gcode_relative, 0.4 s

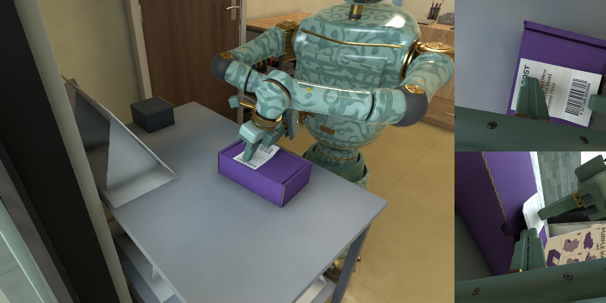R 528 -17 87, 94 -1 -33, 33 0 94, 0. L 624 -19 86, 2 -32 -95, -100 0 -2, 0. Base. Camera 1149 375 534, -62 -55 -55, -67 75 0

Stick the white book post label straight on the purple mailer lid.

T1 G91 G1 X-1.0 Y0.1 Z2.9 A-0.1 B0.0 C0.0 S11.2
T2 G91 G1 X0.0 Y-0.3 Z-0.1
